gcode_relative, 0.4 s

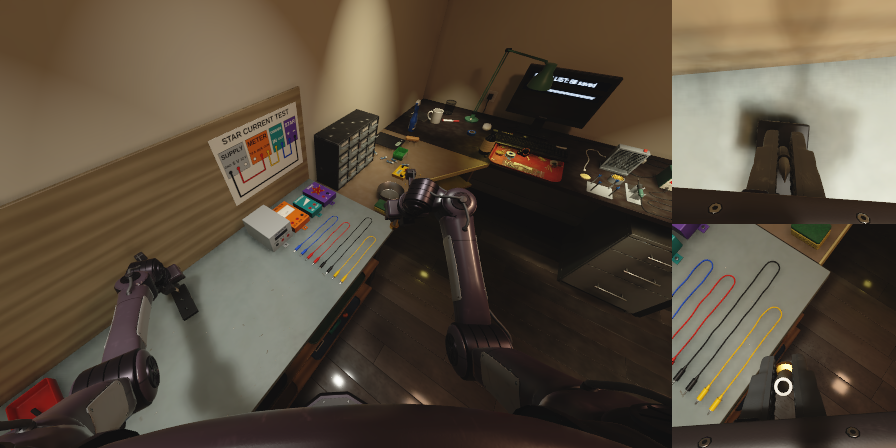R 628 -217 282, 48 1 -88, 1 -100 0, 13. L 540 568 47, 25 22 -94, 64 -76 0, 9. Base. Camera 136 -1 822, 66 -3 -75, -4 -100 0

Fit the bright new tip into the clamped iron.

T1 G91 G1 X0.0 Y0.0 Z0.0 A0.0 B0.0 C0.0 S0.1
T2 G91 G1 X-39.0 Y1.5 Z53.4 A0.0 B-0.1 C6.7 S0.9
